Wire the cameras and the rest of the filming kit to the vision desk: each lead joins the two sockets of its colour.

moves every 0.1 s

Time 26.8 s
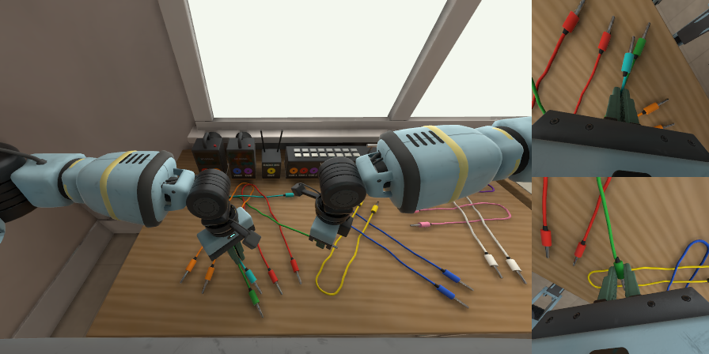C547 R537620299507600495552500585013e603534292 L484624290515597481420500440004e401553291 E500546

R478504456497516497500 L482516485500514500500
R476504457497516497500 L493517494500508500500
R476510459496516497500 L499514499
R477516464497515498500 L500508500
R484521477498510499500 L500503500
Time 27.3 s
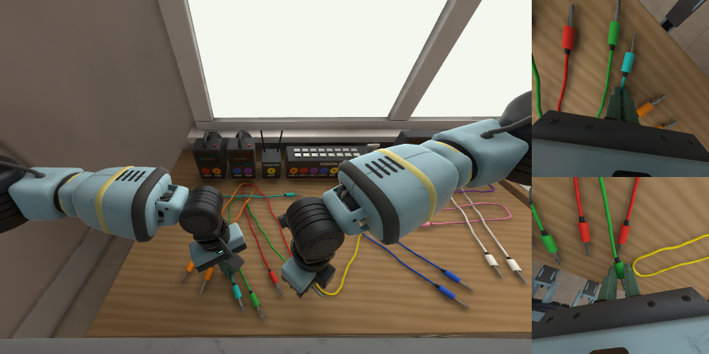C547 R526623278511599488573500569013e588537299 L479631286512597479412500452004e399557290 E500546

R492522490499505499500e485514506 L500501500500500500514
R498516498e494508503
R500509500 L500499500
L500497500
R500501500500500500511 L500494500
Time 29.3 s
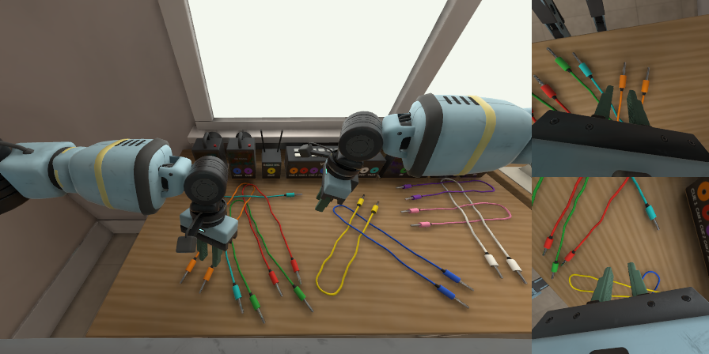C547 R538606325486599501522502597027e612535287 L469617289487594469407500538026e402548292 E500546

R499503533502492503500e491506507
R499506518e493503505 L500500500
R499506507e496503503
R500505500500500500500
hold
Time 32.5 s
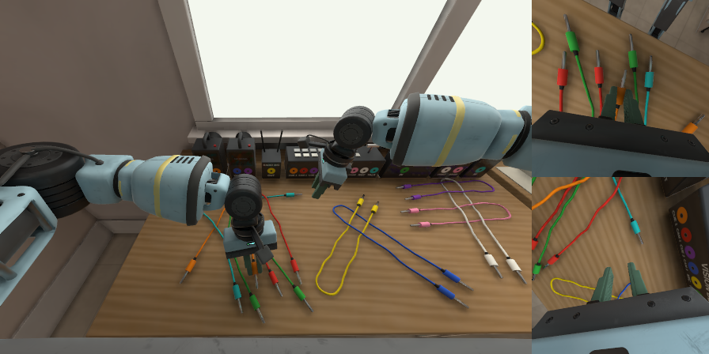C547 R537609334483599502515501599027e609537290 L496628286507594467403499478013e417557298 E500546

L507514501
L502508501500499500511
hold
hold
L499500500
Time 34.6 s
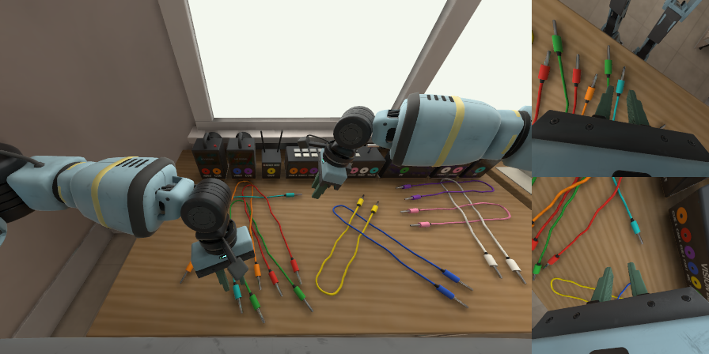C547 R537609334483599502515501599027e609537290 L485620277512594468407500464024e402554292 E500546

L501530493e504515501
L501522496
L501512499
L500505501
L500503500
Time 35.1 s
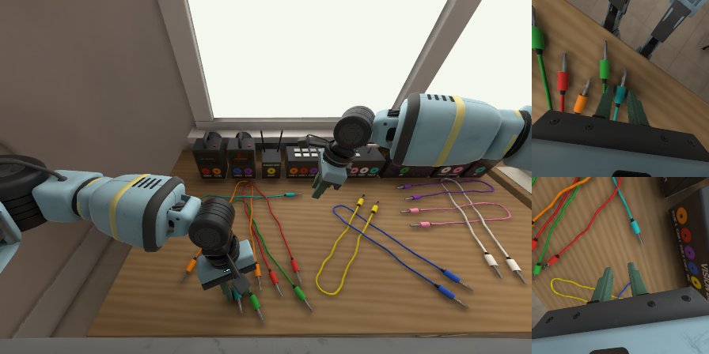C547 R537609334483599502515501599027e609537290 L485631275512594468407500463024e404559292 E500546

L500501500
L500501500500500500476
hold
hold
hold
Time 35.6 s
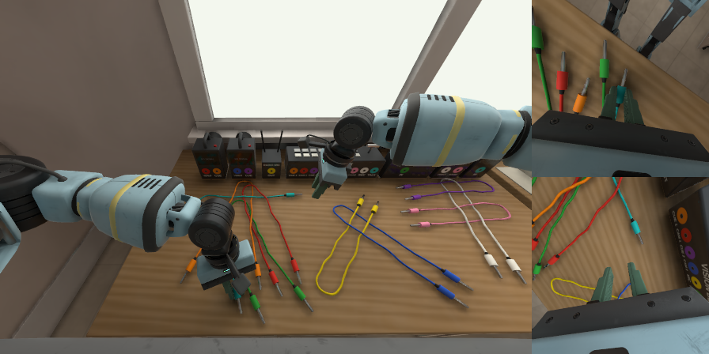C547 R537609334483599502515501599027e609537290 L485631275512594468407500463013e404559292 E500546

hold
hold
L501494501
L499486500
L486478497500502500500
L471475494500506500500
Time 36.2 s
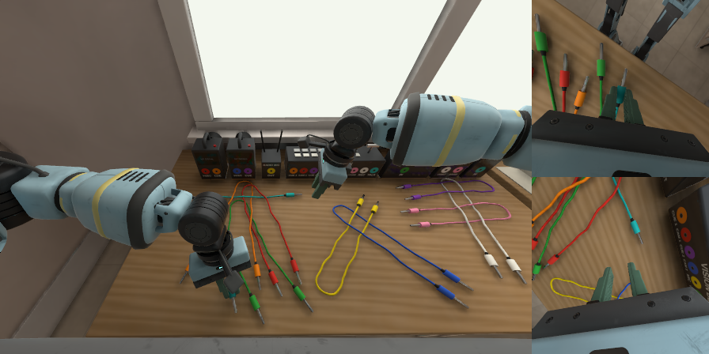C547 R537609334483599502515501599027e609537290 L481625274512594468406500465013e401556291 E500546

L459482492500511500500e466485481
L453491492500514500500e463489476
L451497494500516500500e464493473
L450499496500517501500e466495471
L449502500500517501500e470497470
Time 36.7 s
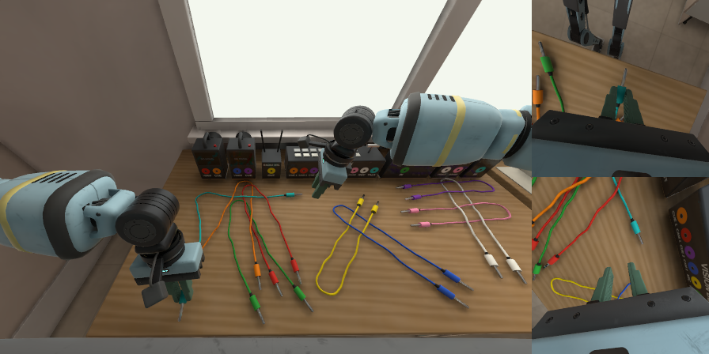C547 R537609334483599502515501599027e609537290 L456621271503594466400500492013e382551278 E500546

L450504504500516501500e471498469
L451509504500516501500e476501470
L455513503500515501500e479502472
L469519501500511500500
L484521500500506500500
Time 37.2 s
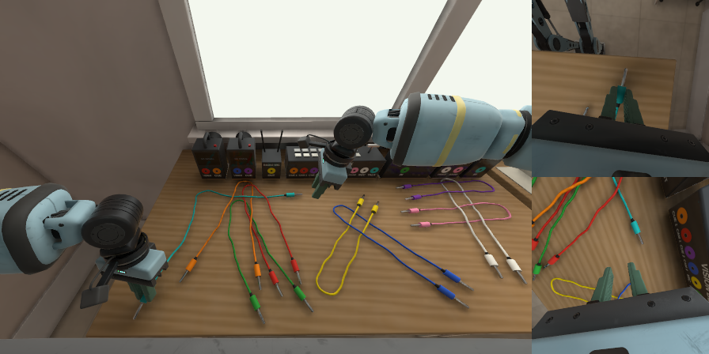C547 R537609334483599502515501599027e609537290 L434628272495594466401500516013e370551262 E500546

L495516500
L499509500500500500511
hold
hold
hold
L500499500
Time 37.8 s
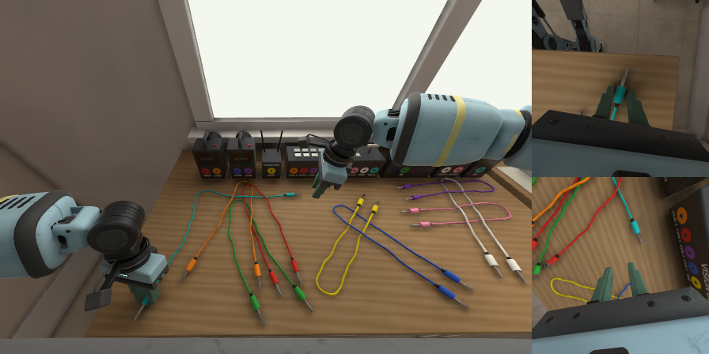C547 R537609334483599502515501599027e609537290 L433631272494594466401500517024e369553262 E500546

L500492499
L503483499
L517474503500499500500
L533468507499497500503
L545473510498495501500e530486539
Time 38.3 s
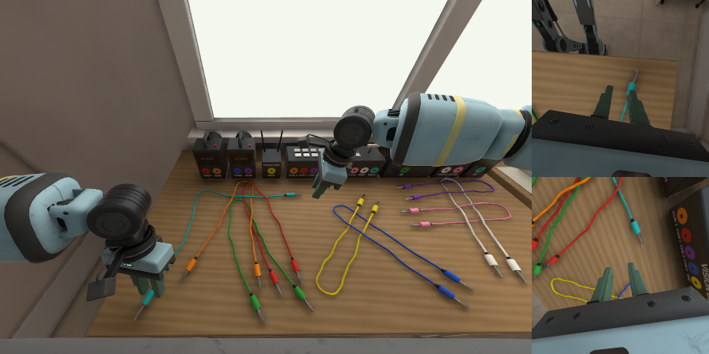C547 R537608334483599502515501599027e609537290 L443619274495594466401500514027e373550267 E500546

L553481512498493501500e539489544
L556487513498491500500e543494541
L556490514498491500500e545498537
L556492514498491499500e546499532
L557494514498491499500e546501528
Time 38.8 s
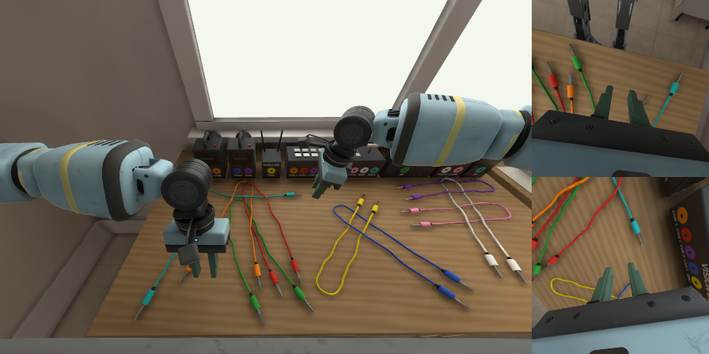C547 R537609334483599502515501599027e609537290 L473613281500592462400499498027e396546288 E500546

L557496514499491499500e547502524
L557499514499492500500e548504521
L557500515498492500500e549505517
L556502515498491499500e548506513
L556505516499491499500e549507510
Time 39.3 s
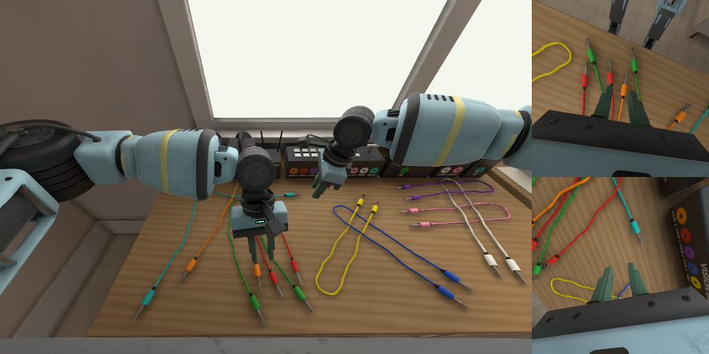C547 R537609334483599502515501599027e609537290 L503613289506591460402499482027e422548299 E500546

L554507515499492499500e548509507
L544508512499495499500e540509503
L530509509500497499500
L515509505
L505507502
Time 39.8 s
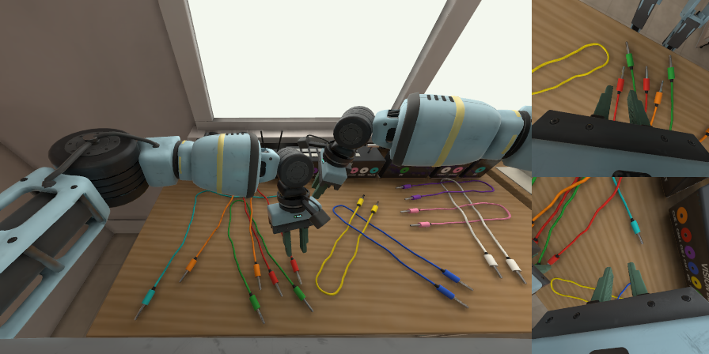C547 R537609334483599502515501599027e609537290 L521617294510591459403499476027e441553301 E500546

L500504501
hold
hold
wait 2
L500503498500500500497
L500509495
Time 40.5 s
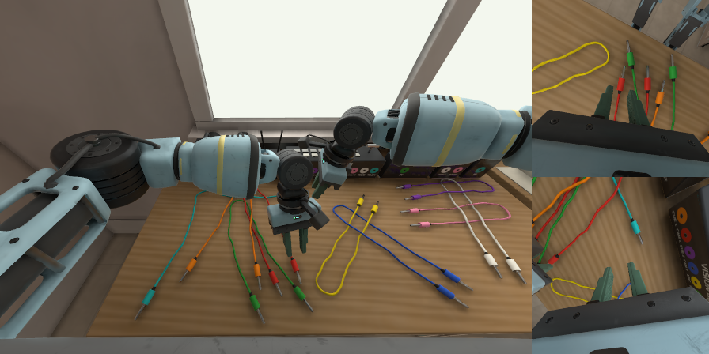C547 R537609334483599502515501599027e609537290 L521618294510591459403500476024e441554301 E500546

L500519492500499500500
L500526491
L500525494500499500500
L500519497e502507499
L500512499
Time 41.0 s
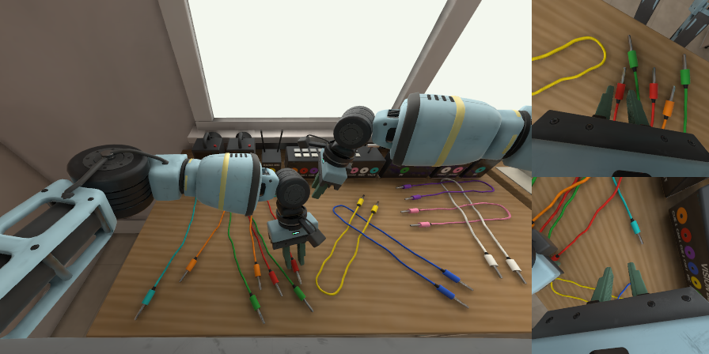C547 R537609334483599502515501599027e609537290 L521630291511591459403500474024e441560300 E500546

L500506500
L500503500
L500502500
hold
L500501500500499500476
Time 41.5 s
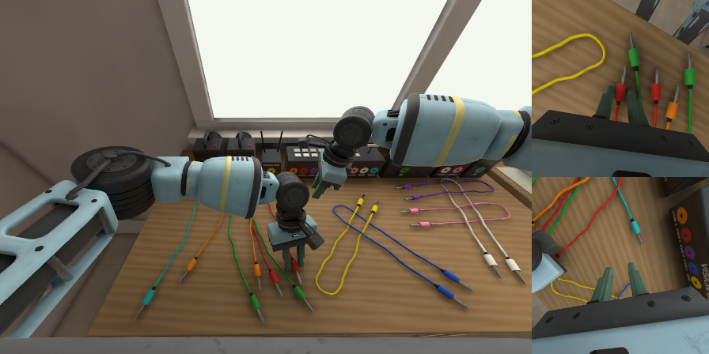C547 R537609334483599502515501599027e609537290 L521631291511591459403500475024e441561301 E500546

hold
hold
hold
hold
hold
L501493500
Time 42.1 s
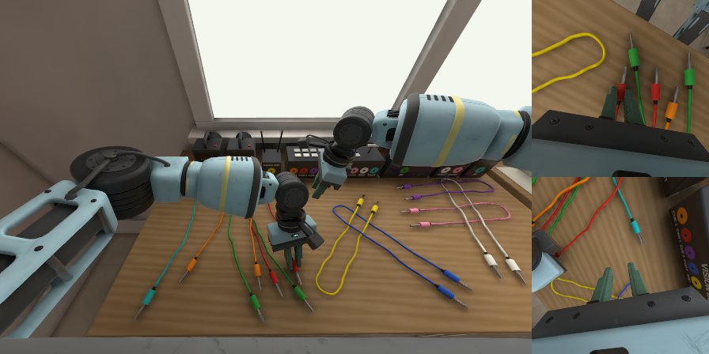C547 R537609334483599502515501599027e609537290 L521631291511591459404500474013e441561300 E500546

L500482500
L496464502500497500500
L490451505500492501500e481470502
L480449511500486500500e468467500
R498501502500498502500 L470454515500480500500e456472496
